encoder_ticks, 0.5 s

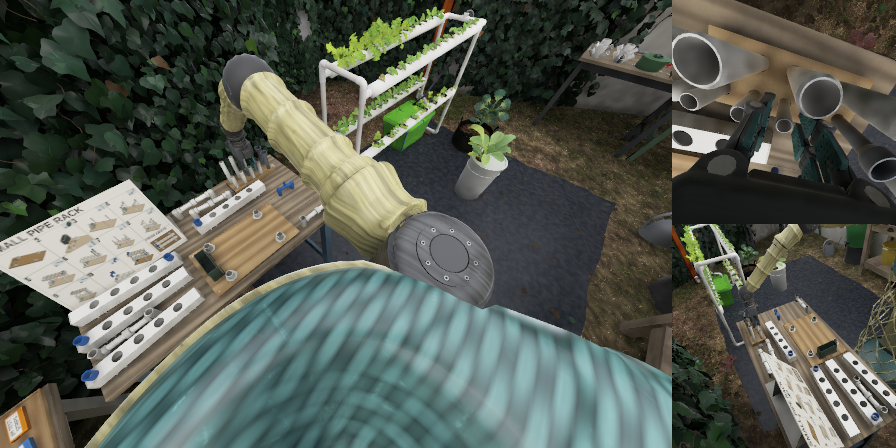R joints 99 16 -1 50 -3 -48 -8, 940 -470 85, 0 -1 -100, -12 -99 1, 34. Torso joints 797. Base. Camera 93 -57 853, 33 -44 -83, -80 -60 0
3175,2235,2040,2619,2015,1499,1962,34,797,0,0,2048

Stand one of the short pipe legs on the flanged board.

3175,2235,2040,2619,2015,1499,1962,0,797,0,0,2048
